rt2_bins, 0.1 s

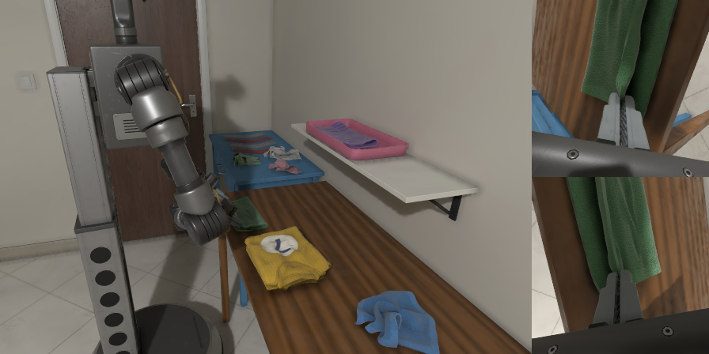R 362 -62 34, 72 23 -65, 67 -2 74, 3. L 371 164 34, 72 -23 -66, -67 3 -74, 4. Base. Camera 27 -1169 699, 35 86 -38, 93 -37 1

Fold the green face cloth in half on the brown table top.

0 128 128 128 128 128 128 214 128 128 129 128 128 128 213 128 128 128
